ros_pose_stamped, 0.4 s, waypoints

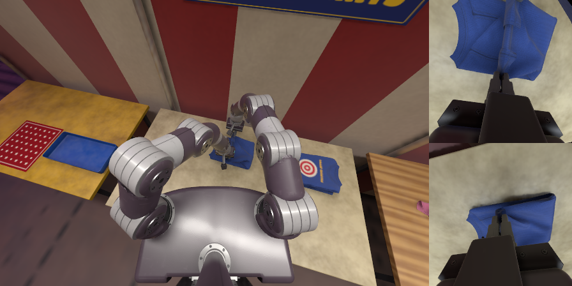R 547 -117 86, 0 0 -100, -27 -96 0, 8. L 397 -77 90, 18 -22 -96, -25 -95 17, 7. Base. Head 0 60. Camera 10 -1 912, 50 0 -87, 0 -100 0
right_pose: {position: {x: 0.5473, y: -0.1169, z: 0.0865}, orientation: {x: -0.991, y: 0.136, z: 0.000, w: 0.002}}
right_gripper: {position: 0.0078}
left_pose: {position: {x: 0.3972, y: -0.0769, z: 0.0896}, orientation: {x: 0.983, y: -0.118, z: 0.103, w: 0.100}}
left_gripper: {position: 0.0071}
base: {forward: 0.0000, left: 0.0000, turn_left: 0.000}
head: {pan: 0.001, tilt: 1.049}

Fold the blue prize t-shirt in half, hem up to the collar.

right_pose: {position: {x: 0.5527, y: -0.0963, z: 0.0678}, orientation: {x: -0.991, y: 0.136, z: -0.001, w: 0.003}}
right_gripper: {position: 0.0069}
left_pose: {position: {x: 0.4046, y: -0.0515, z: 0.0727}, orientation: {x: 0.982, y: -0.118, z: 0.104, w: 0.100}}
left_gripper: {position: 0.0070}
